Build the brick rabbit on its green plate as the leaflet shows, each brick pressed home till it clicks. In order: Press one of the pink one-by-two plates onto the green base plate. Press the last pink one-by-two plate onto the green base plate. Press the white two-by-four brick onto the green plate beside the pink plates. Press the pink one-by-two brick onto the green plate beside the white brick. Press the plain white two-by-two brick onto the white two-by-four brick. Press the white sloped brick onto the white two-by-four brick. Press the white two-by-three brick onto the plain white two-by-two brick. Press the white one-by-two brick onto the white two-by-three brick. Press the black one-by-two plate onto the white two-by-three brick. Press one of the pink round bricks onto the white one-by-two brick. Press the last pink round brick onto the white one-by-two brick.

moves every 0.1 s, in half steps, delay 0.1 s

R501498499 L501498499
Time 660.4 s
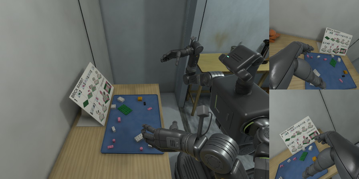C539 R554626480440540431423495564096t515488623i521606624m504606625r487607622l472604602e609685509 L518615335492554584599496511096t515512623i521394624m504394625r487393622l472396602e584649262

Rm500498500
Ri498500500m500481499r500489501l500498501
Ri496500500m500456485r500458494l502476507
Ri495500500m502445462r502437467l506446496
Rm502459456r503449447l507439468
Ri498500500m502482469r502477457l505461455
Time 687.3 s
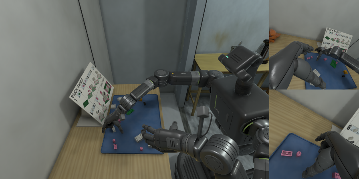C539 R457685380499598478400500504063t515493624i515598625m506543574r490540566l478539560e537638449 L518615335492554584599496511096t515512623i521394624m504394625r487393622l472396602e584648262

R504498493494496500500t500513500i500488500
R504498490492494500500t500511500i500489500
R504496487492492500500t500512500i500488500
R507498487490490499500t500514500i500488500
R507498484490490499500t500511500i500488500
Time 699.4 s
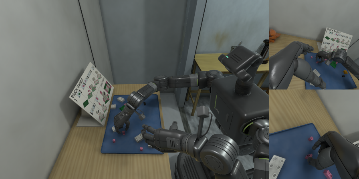C539 R474684381502600503413503451014t515527624i515568625m506543574r490540566l479539560e538652454 L518615335492554584599496511096t515512623i521394624m504394625r487393622l472396602e584648262

R501502510469490486500
R501500507477494489500
R501498504486496494500
R503498503
R503498503497500500500
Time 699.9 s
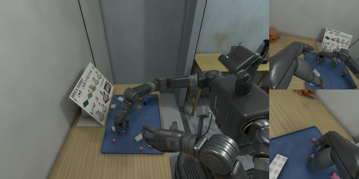C539 R474684382511598483416500446014t515527624i515568625m506543574r490540566l479539560e540658460 L518615335492554584599496511096t515512623i521394624m504394625r487393622l472396602e584649262

hold
hold
R500496503500502500500
R501496504499506499500
R501494504499514499500
R501494507496522499500e501496510
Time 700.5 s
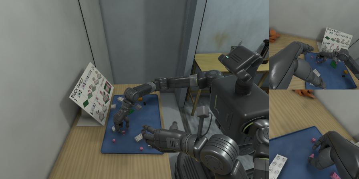C539 R474684382511598482415500447014t515527624i515568625m506543574r490540566l479539560e541658460 L518615335492554584599496511096t515512623i521394624m504394625r487393622l472396602e584649262

R500494508494528497500
R499498510493532499500
R499502507494532497500
R499504507494528497500
R500500506496520499500
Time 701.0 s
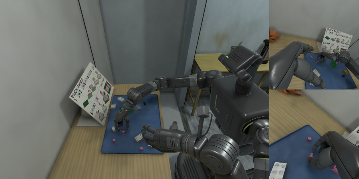C539 R473684383508597476405500468014t515527624i515568625m506543574r490540566l479539560e541658462 L518615335492554584599496511096t515512623i521394624m504394625r487393622l472396602e584649262

R501500504499512499500
R503498503
hold
hold
R501508501499500501500
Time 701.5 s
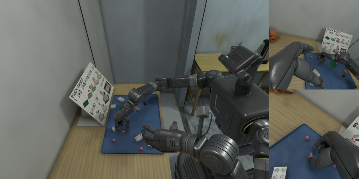C539 R473684384507596473403501478014t515527624i515568625m506543574r490540566l479539560e541659462 L518615335492554584599496511096t515512623i521394624m504394625r487393622l472396602e584649262

R501520501
R501528501
R501526501
R501520501
R503514503t500502500i500497500
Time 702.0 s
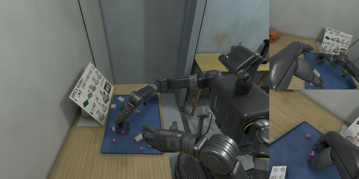C539 R473690384506596473403500478014t515527624i515568625m506543574r490540566l479539560e542662463 L518615335492554584599496511096t515512623i521394624m504394625r487393622l472396602e584649262

R503508503t500504500i500495500
R501504501i500495500
R501502501t500504500i501495500
Rt500503500i501495500
Rt500503500i501495500
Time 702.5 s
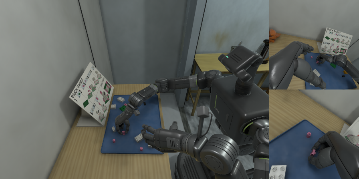C539 R473692384506596473403500478006t515532624i516561626m506543574r490540566l479539560e543663463 L518615335492554584599496511096t515512623i521394624m504394625r487393622l472396602e584649262

Rt500503500i500496500
Rt500503499i500496498
Rt500508497i501491496m500500497r500500497l500501498
R501494501t501513496i502486495l500500497
R501492501501500501500t501514496m500500497r500500497l501500497
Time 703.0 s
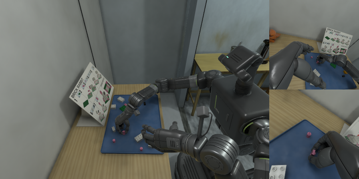C539 R473692384506596473403500478004t515532624i516559625m506544573r490540565l479539558e543663463 L518615335492554584599496511096t515512623i521394624m504394625r487393622l472396602e584649262

R503488503503500503500m500500497r500500497l501500497
R504486507509500503500m500500497r500500497
R509484514518502504500m500500497r500500497l500500498
R511484520527500507500m500500497r500500497l500500498
R516488524534500508500
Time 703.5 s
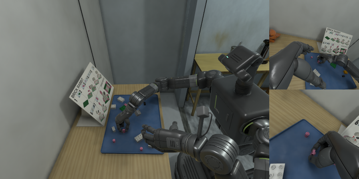C539 R474689386504598481402499478003t515533624i516558625m506544568r490540560l479539555e542661463 L518615335492554584599496511096t515512623i521394624m504394625r487393622l472396602e584649262

R516492527538500510500m500500497r500501497l500501498e491468494
R517496528540500508500e491468492
R517498528540500508500m500500497
R516498527540500508500r500501499l500501499
R516500527538500510500
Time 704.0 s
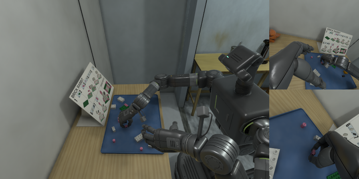C539 R477689393496599514402499478003t515533624i516558625m507544564r490541557l479540552e540654462 L518615335493554584599496511096t515512623i521394624m504394625r487393622l472396602e584648262

R516498527538500510500m500501499l500501499
R517500528540500508500m500501499r499501499
R517500528540500508500
R517502528540502508500
R516506530540502508500e494486483
